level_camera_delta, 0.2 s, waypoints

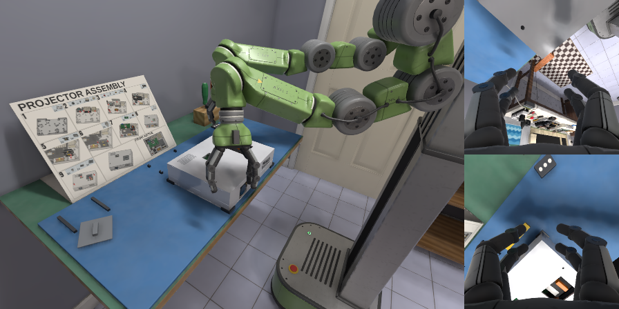R -21 380 871, -5 98 20, 97 0 23, 47, tips 18 -32 147, 18 32 147, -18 31 146, -18 -32 147. L 24 372 460, 8 93 -36, 98 1 22, 83, tips 18 50 150, 18 -49 150, -18 -50 150, -18 49 150. Base. Camera 506, 3 53 85, 100 -6 0

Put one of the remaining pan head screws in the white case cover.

R500500500500500500501t500500500i500500500m500500500r500500500 L500500500500500500543t500521497i500475497m500476496r500525496 B500500500
